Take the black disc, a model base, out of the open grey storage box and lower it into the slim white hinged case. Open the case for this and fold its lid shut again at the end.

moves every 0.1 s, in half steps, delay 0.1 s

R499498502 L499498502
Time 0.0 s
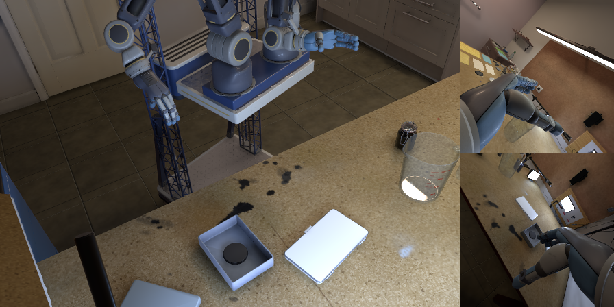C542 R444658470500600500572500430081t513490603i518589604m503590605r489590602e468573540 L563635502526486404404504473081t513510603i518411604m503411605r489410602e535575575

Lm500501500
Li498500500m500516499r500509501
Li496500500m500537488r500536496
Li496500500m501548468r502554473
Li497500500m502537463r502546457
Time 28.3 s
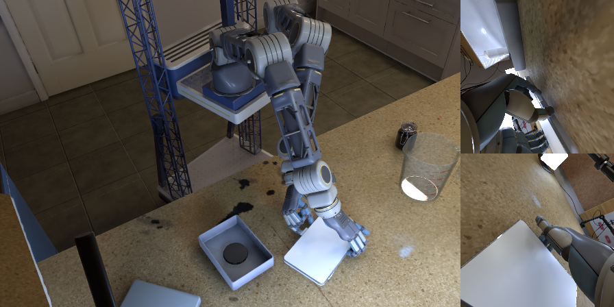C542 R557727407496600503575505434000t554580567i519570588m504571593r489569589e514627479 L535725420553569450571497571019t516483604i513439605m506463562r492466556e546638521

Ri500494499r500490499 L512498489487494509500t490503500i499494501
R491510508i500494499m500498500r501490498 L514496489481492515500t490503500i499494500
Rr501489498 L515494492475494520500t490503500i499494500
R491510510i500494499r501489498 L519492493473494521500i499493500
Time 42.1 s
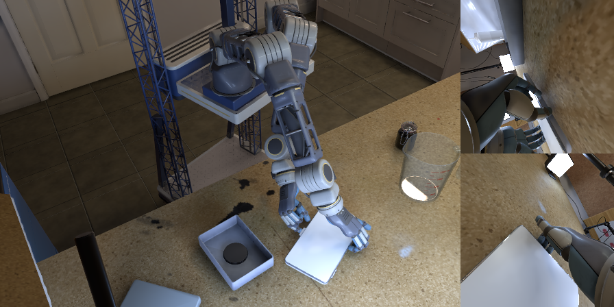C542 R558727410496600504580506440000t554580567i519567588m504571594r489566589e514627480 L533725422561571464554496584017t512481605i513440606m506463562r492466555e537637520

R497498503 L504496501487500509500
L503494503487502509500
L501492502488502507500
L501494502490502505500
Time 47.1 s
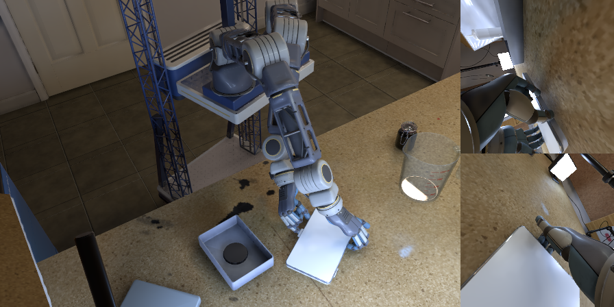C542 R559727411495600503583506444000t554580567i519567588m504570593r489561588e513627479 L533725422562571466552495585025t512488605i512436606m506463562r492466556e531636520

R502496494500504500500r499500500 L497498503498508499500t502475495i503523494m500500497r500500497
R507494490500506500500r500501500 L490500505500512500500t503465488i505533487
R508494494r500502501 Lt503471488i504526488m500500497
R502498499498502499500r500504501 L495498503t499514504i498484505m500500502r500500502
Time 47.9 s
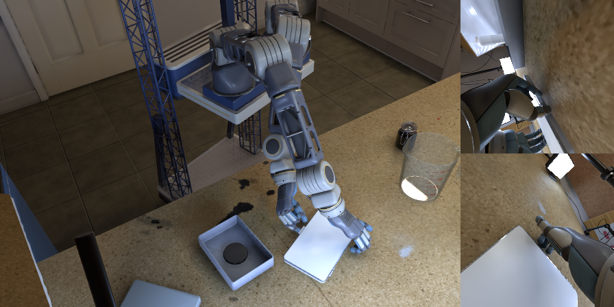C542 R560727409496600503581505442000t554580567i519567588m504571593r489565589e514628479 L531725422560571462557496582014t513479605i513441606m506463562r492466555e533636521

hold
Lr500506500
hold
Lr500505501
hold
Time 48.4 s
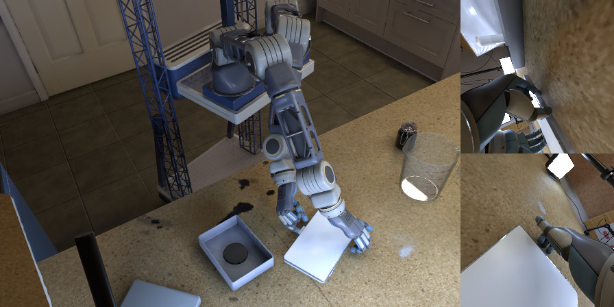C542 R560727409496600503581505442000t554580567i519567588m504571593r489566589e514628479 L531725422560571462557495582016t513481604i513440606m506463562r492471556e533636521

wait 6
R497498511500504500500 L505498504500498500500
R494498521500506500500 L510498503499496502500
R492500519 L510498503495498503500
R493500510 L505496504493500504500
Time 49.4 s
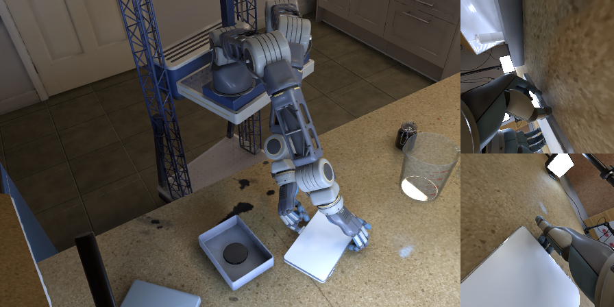C542 R559727411496600503579505439000t554580567i519567588m504571593r489566589e513626480 L533725422560571463556496583016t513481604i513440606m506463562r492472556e533636521

R494502505 L501492504492500506500
L501490502492500506500
Rr501499500 L502494501493506504500
R499500504 L504496501498512501500
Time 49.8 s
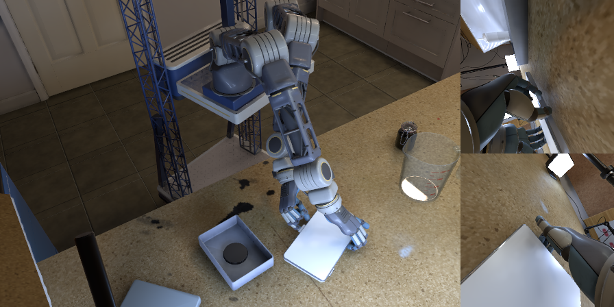C542 R558728412496600503580505440000t554580567i519567588m504571593r489567589e512626479 L533724422557571458556503583016t513481604i513440606m506463562r492472556e538635521

Ri501500500 L504498501500512500500
R496500505 L504498499500508500500
L504500499500504500500
Rr500498500
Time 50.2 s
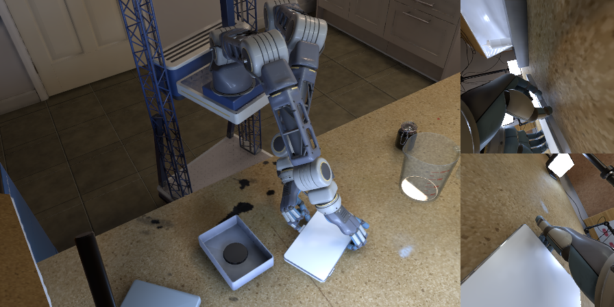C542 R558728412496600503579505440000t554580567i520568588m504571593r489567589e512626479 L533724422553571454562504578016t514481604i513440606m506463562r492472556e543636521

Lt498500500
Rr500497500
R496502505i499499500 L504496499498502499500
R494504507r499496500 L509496498497504503500
R491508510 L514496496494506505500
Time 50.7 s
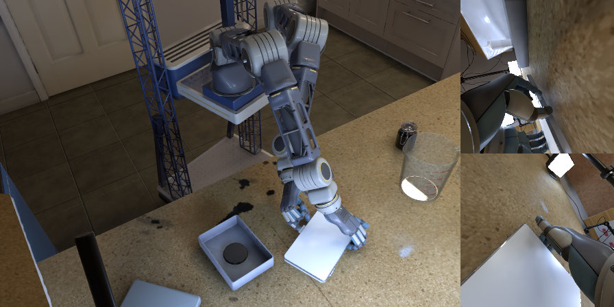C542 R558728412496600503580505440000t554580567i520568588m504571593r489568589e512626479 L533724422553571453563504577016t514481604i513440606m506463562r492472556e544636521

R486510512 L521496492495508503500
R481512515r500494499 L527496487496508501500
Ri500496499r501491499 Lt495502501i499502500
Ri500494499m501497500 L524496490t495502501
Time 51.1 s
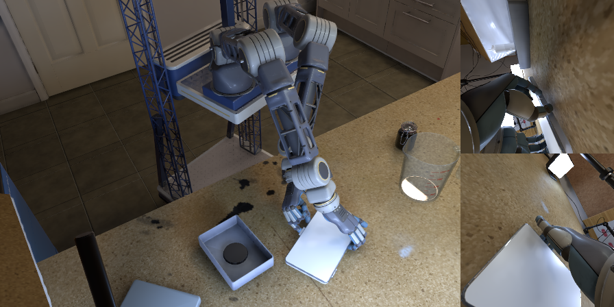C542 R557728413496600502580504440000t554580567i519572589m504573593r488573589e510625479 L534724422548572449568507573015t517478604i514438606m506463562r492472556e550637522

Ri500493499r501487498
Ri500492499m501495501r501485498
Ri500491499m500495501r501484497 L522498490499498498500
Rm500495501r501483497 L524500490502494492500
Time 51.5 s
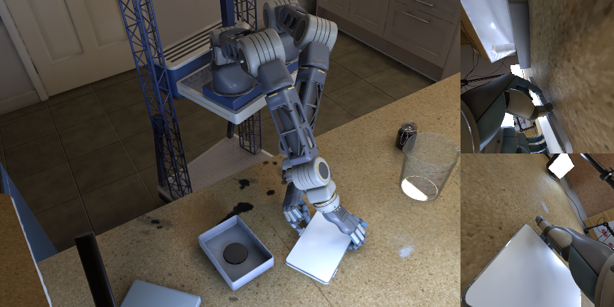C542 R557728413496600502580504440000t554580567i519571588m504573593r488572590e510625479 L534724422548572449568507573014t518477604i514437607m506463562r492472556e550637522

R482512511i500491498m500495501r501483496 L524500488505490489500
R478512512i500491498r501482496 L527498487502490494500
R473514513m500495500r501482495 L533496487496492499500
Ri500491498r501481495
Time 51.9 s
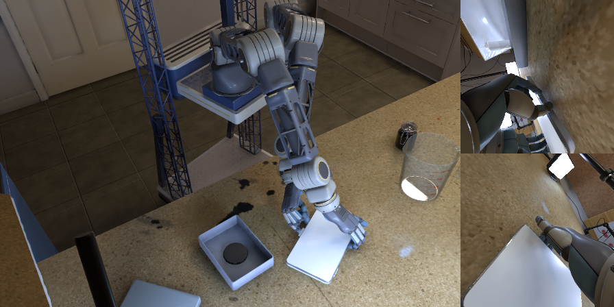C542 R557728413496600502580504441000t554580567i520569588m504571594r489571590e510625479 L534724421552572455564501577013t519475603i514437607m506463562r492472556e542635521

Rr501480494 L535496488
Rr501479494
Ri499490498m500495500r500478493
hold
Ri499490497r500477492 L534498489489496501500
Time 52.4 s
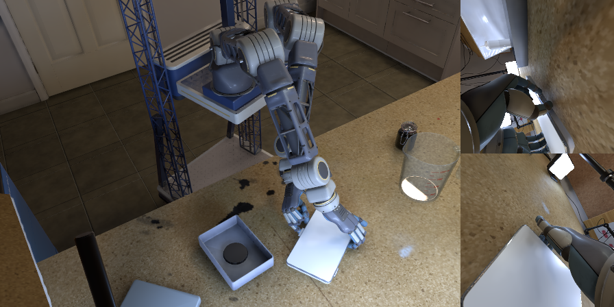C542 R557728413496600502581504441000t554580567i520569588m504571593r489571590e509625479 L534724421552573455564501577012t520474603i515436607m506463562r492472556e542635521

R474514509r501477492 L536496492484496506500
Rr502477491 L538496491481496509500
Rr502477491 L536496490481496509500
R475514507504506501500r501476491 L535494488484496504500
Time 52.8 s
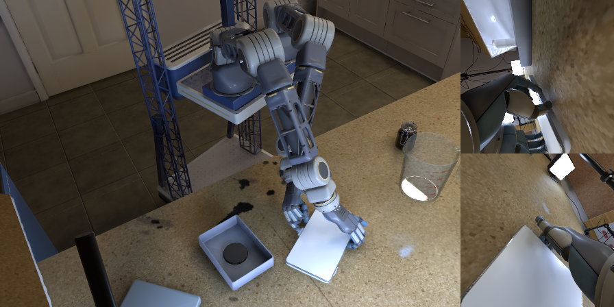C542 R557728413496600502581504441000t554580567i520567588m504569593r489570589e509625479 L534724422548572451563511577012t519473602i516435607m506463562r492472556e548637521

R474514509m500498500 L536494486489496501500
hold
hold
Ri500493498m499500500 L536496486487496502500
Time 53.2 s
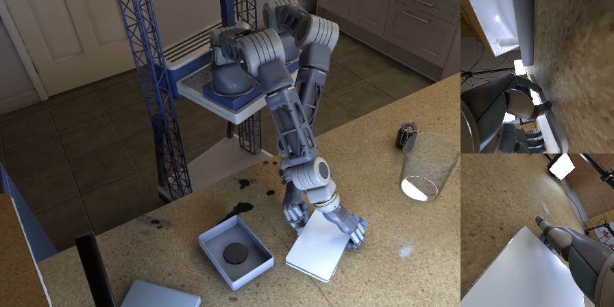C542 R558728413496600502581504441000t554580567i519566588m504568593r488568588e510625479 L534724422547572449562513577012t519473602i517434607m506463562r492472556e551638522

R474516509 L537494488483494507500
Ri500494499m500501500 L537494488481494509500
R476516510r502478492 L536494486481494507500
Ri500495499 L536494486484494504500
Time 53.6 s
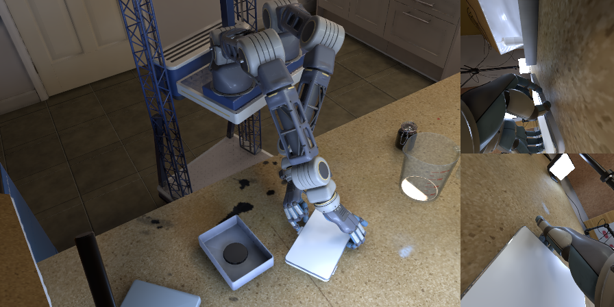C542 R558728413496600502581504441000t554580567i519566587m504569593r488568588e510625479 L534724423544571445560521577011t517472602i518434607m506463562r492472556e555639522

R474516509m500501500 Le530526503
Ri500496499m500501500r502478493 L536496486491496502500
hold
Rm500502500
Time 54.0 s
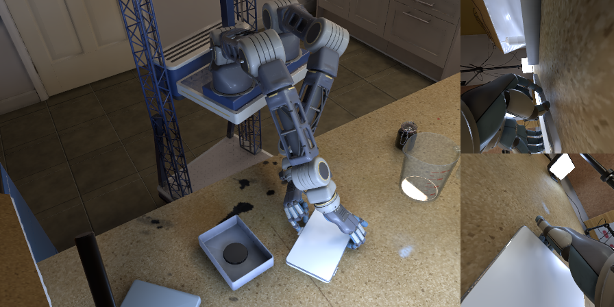C542 R558728413496600502581504441000t554580567i520566588m504570593r489568588e510625479 L534723422543570443560525576010t516472602i518434607m506463562r492472556e559642523

Ri499496499 L536496486494494498500
L536496486500494494500
Ri499496499 L534496485505496489500
Rm500501501r500477491 L534496485510496486500
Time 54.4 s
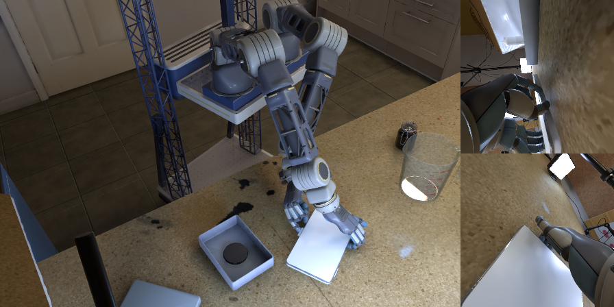C542 R557728413496600502581504441000t554580567i519567588m504571592r490569589e510625479 L534723422545570445561521577010t517471602i517434607m506463562r492472556e557641522

Ri500497500 L534494485508494488500
L534492485502494492500
Rm500501502
hold
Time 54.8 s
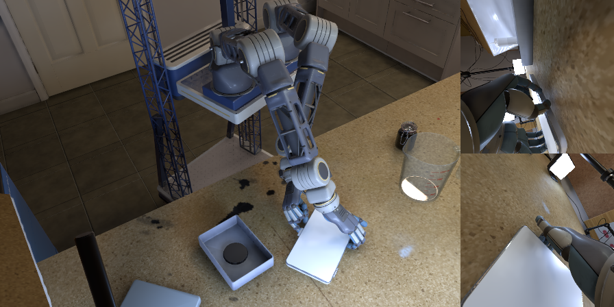C542 R557728413496600502581504441000t554580567i519567588m504571592r488569589e510625479 L534723422549572451562511578009t519471602i517435607m506463562r492472556e550637522

Rr502477490
Lt499507500i501500500
Ri500497499m501500502 Lt498520501i501500500
Lt497524501i499500500
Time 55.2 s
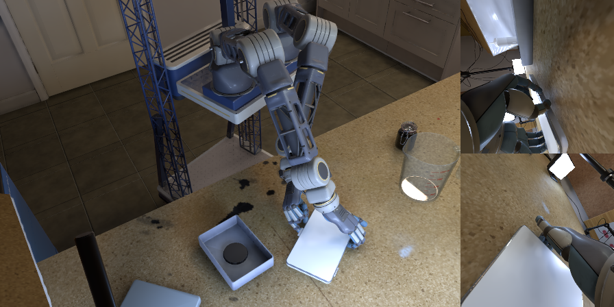C542 R557728413497600502581504441000t554580567i520567588m504571593r490569589e510625479 L534723422549572451561511578009t521470600i518434607m506463562r492472556e550637522

Ri499498499r499477490 Lt494524503
Ri499499500 Lt492524504i496500500
Lt489528504
Lt487529503
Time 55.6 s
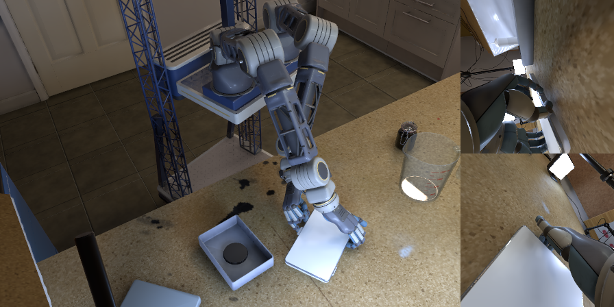C542 R557728413497600502581504441000t554580567i519566588m504571593r489568589e509625479 L534723422548572450562512578014t521476600i520437607m506463562r492472556e551638522

Ri500499500m500500502
hold
hold
R476516510r502478489 L539494489489496501500
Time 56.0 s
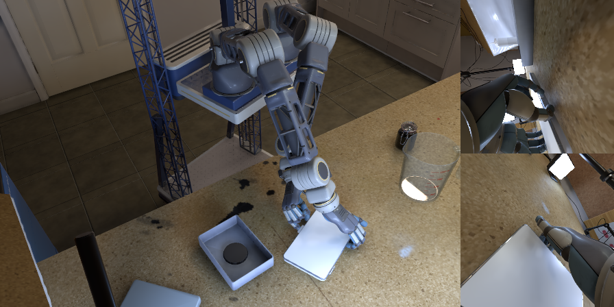C542 R557728413497600502581504441000t554580567i519568588m504570593r488568589e509625479 L534723422549572451561512578017t519482602i519442607m506463562r492472556e550637522

R476516512 L539490489484496506500
L539490487481494509500t494504501
R476518512 L539490487479492508500t494502499
Ri500497499 Lt495501499
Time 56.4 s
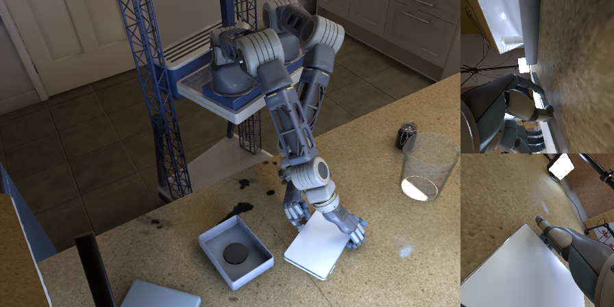C542 R557728413497600502581504441000t554580567i519569588m504570594r489569588e509625479 L534723422545571446559521578015t518480602i519441607m506463562r492472556e555639522

Ri500496499 Lt496501499
Lt494509503
Rm499500502r500477490 Lt492520506
L528498490
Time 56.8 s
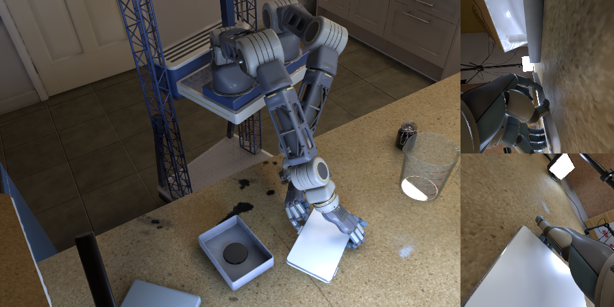C542 R557728413497600502581504441000t554580567i519567588m504571593r490568588e509625479 L535722422544570444559525577011t519471597i520432607m506463562r492472556e558640523

R484510506i500499500 L521502494502496492500
R490506499 L512506495510498488500t494517506
R493502494 L505506497513498485500t494522505
R498496491i500501500m500502502r502482491 L500506500513498485500t494524503
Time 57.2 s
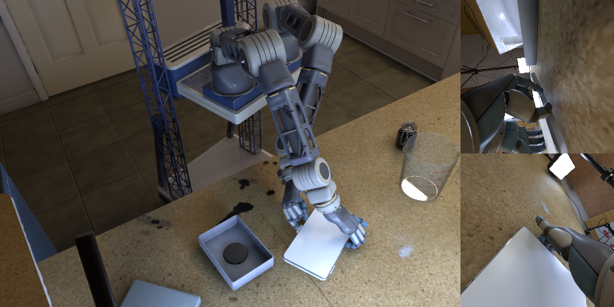C542 R558728413496600503581505441000t554580567i519566588m504569594r488562587e510625479 L533723423548571448560517578015t518478601i519438607m506463562r492472556e554639522

R500494485i500502500m501502501r502485493 L499504504512498487500t494523501
R503496484r501489494 L500502508509498490500t496521499
R499496489m500500499r501493497 L500500506506498495500t497512499
Rm500500499r500499500
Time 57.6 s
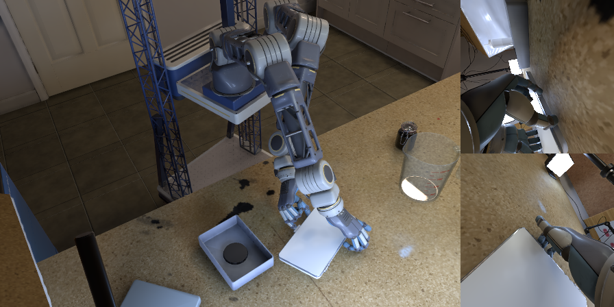C542 R559727409496600504580506440000t554580567i519567588m504571595r489548581e514628479 L532724424554571454561505579038t513500603i517436607m506463562r492472556e544635521

R499496502m500500499r500502503 Lt500497500
Rm500500499r500504504 Lt501493501i499500500
Rr500505504 Lt500494500
R499498502r500507504 L502498501t500496500
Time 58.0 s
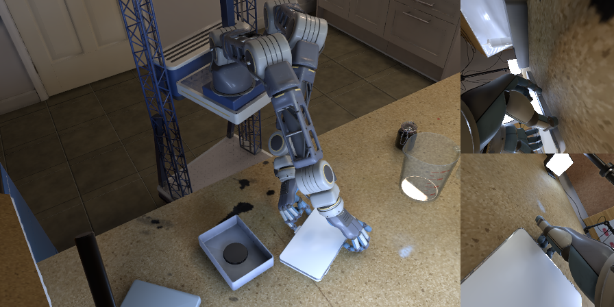C542 R559727409496600504579506439000t554580567i519567588m504571594r489551584e514628479 L532724424554571455560505580037t513498604i516435607m506463562r492472556e544635521

Rr500509504 L505500497
R499498504r500510503 L506500495
Rr500509502 L508498494
R499498502 L506498495
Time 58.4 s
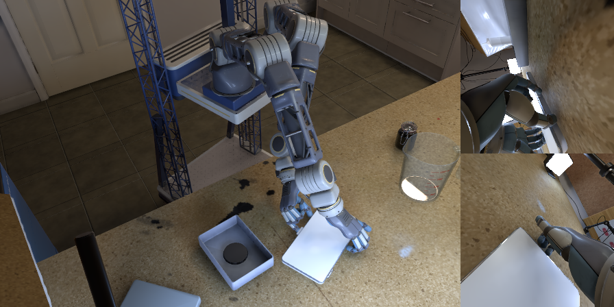C542 R559727409496600504579506439000t554580567i519567588m504571593r489561588e514628479 L533724423554571455560505580034t513496603i516435607m506463562r492472556e544636521

R502498499 L503498497
R506496495 L488498498
R506496493 L475496501e488502498
L479496502e492504498
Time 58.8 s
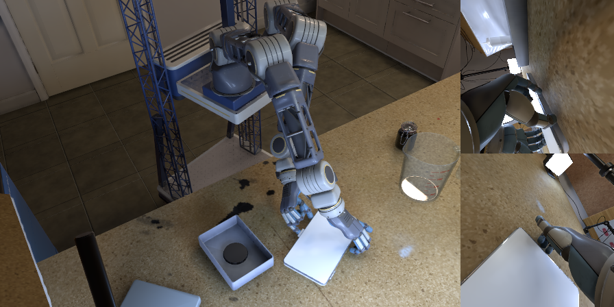C542 R559727408496600504579506439000t554580567i519567588m504571593r489565589e514628479 L532724422554571455560505580034t513496603i516435607m506463562r492472556e543636521

hold
hold
hold
Li502511498
hold
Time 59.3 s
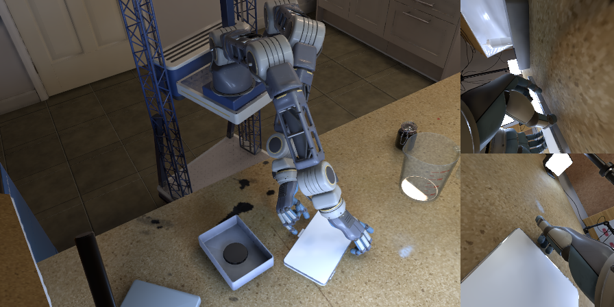C542 R560727408496600504579506439000t554580567i519567588m504571593r489565589e515629479 L531724422554571455560505580034t513496603i516435607m506463562r492472556e542637521

hold
hold
hold
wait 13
R489498497500494500500 L502500494500490500500
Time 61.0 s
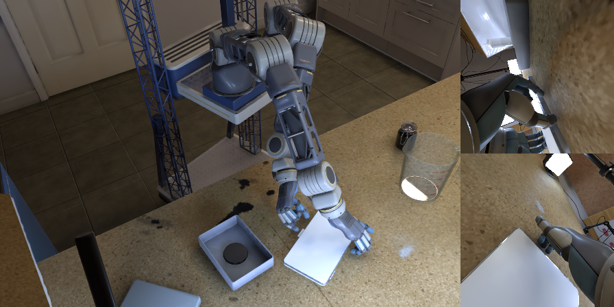C542 R560727408496600504579505439000t554580567i519567588m504571593r489565589e515629479 L531724422554571455560505580028t513496603i518446605m506463562r492472556e542637521

R478498491500488500500 L505500485501482498500
R477498493500490500500 L503498484501484498500
R484498497 L505498491500488500500i500498501
R491500503 L503496497495494503500i500497501
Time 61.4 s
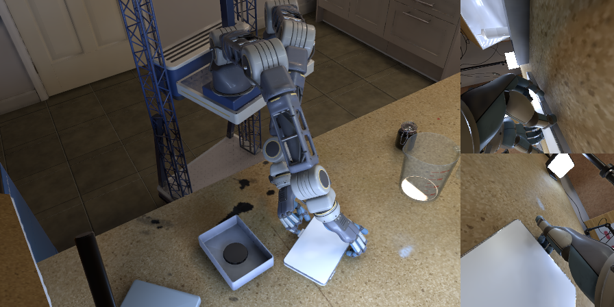C542 R556727406496600504583506444000t554580567i519567588m504571593r489565589e512630478 L532724419559571461551504586028t513496603i518446605m506463562r492472556e536639520

R493502504 L502494501493498504500
L503492503493500504500
R497500503 L501490502493502504500
L501492502495504503500i500501500
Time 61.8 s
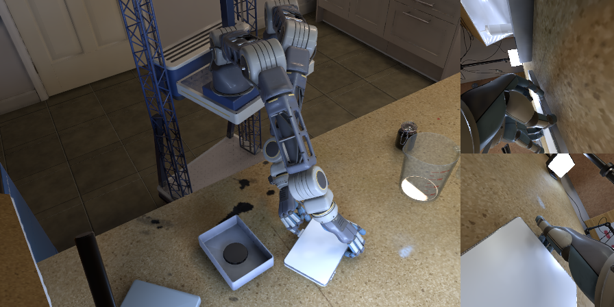C542 R555727406496600503583506444000t554580567i519568588m504571593r489566589e511630477 L532724419557571459550509586029t513496603i518444606m506463562r492472556e537639520

L501496502498508499500i500503499
R496500505 L502498501500510500500i500504499
R496502505 L504498499500508500500i499505498
Li499503499
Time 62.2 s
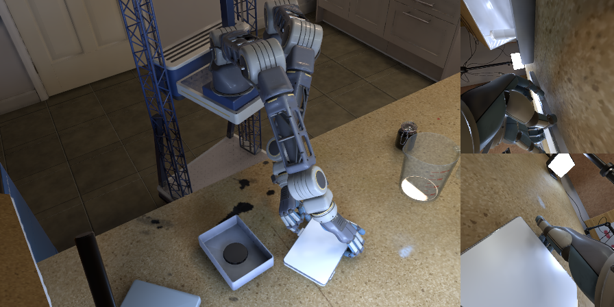C542 R554728406496600503583505444000t554580567i519568588m504571593r489567589e510630477 L532723418555571455555511583028t514496603i518447605m506463562r492472556e540639520

L504498501500502500500i499501500
Li500498501
Li500495502
R497500503 Li501493502
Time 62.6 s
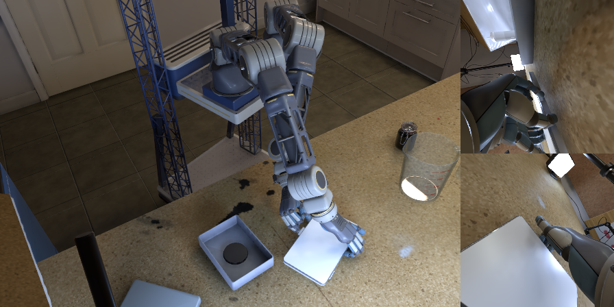C542 R555728406496600503583505444000t554580567i519569588m504571593r489567589e510630477 L532723419554571454556510582028t514496603i517448605m506463562r492472556e542639520

L500498500501490498500i501492502
R499498502 L496498501501484498500
L496496501503488497500t499499500i499503499
L500496500505498497500i499507498
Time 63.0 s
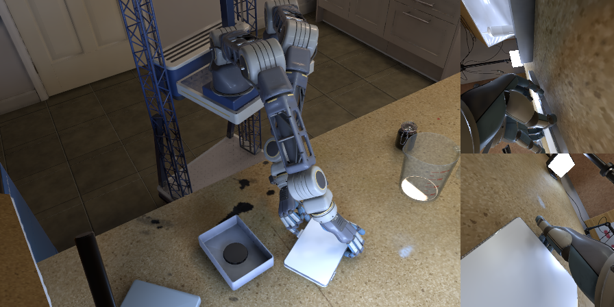C542 R554728406496600503583506444000t554580567i519568588m504571593r489567589e510630477 L532723419557571459550509586031t513496603i518441607m506463562r492472556e538639520

L502496501502506499500
L503498503501508498500
R499500504 L504498501500508500500
R497500503 L504498501500508500500
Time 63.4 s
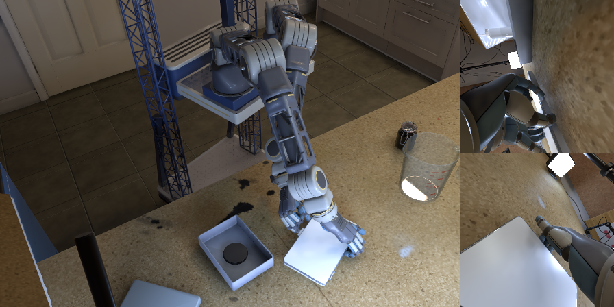C542 R555728406496600503583506444000t554580567i519568588m504571593r489567589e510630477 L532723418557571458554507584027t513495603i517448605m506463562r492472556e537638520

L504498501500506500500
R497500503
hold
Lt498499500
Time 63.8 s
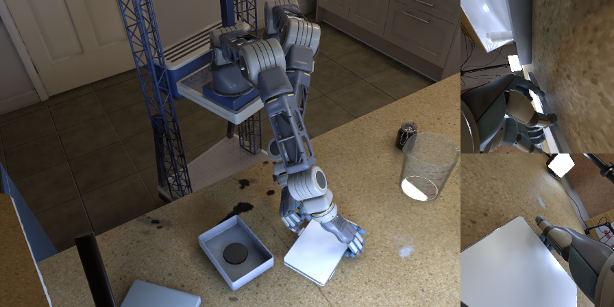C542 R555728406496600503583505444000t554580567i519569588m504571593r489567589e510630477 L532723418555571456557507582027t514495603i517448605m506463562r492472556e539638520

R496502505 L502498499i500499500
R491506510 L509494497495504503500
R483510514 L517490493490508505500
R478512518 L524488490485508508500
R475514520i500496500 L529484486483508509500
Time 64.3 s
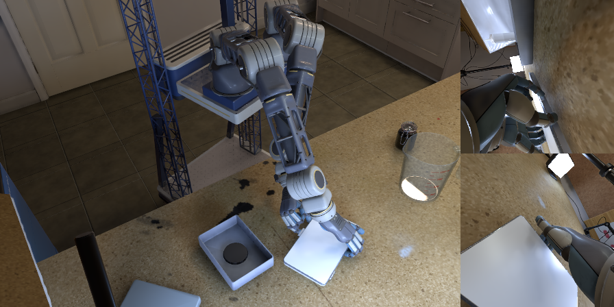C542 R554728407496600503583505444000t554580567i519572588m504572593r489570589e509629477 L532723418552571453559510580027t516495604i518447605m506463562r492472556e543639520

R476516518
L529488486491502502500
L527490485
hold
